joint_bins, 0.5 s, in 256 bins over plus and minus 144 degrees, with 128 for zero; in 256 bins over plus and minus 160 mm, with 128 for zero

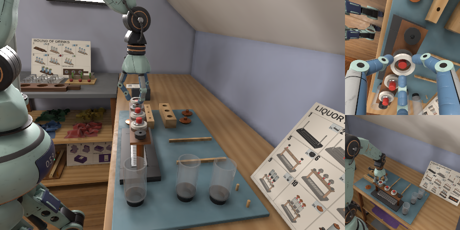R joints -11 6 122 -2 45 23, 362 71 197, 0 0 -100, 98 -18 0, 42, tips 0 -27 147, 24 14 147, -28 16 147. Torso joints 284. Base. Camera 328 -634 449, 21 89 -41, 98 -20 7

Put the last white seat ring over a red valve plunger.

128 129 128 128 127 128 49 128 128 128 128 128 128 128 128 128 128 128 128 128
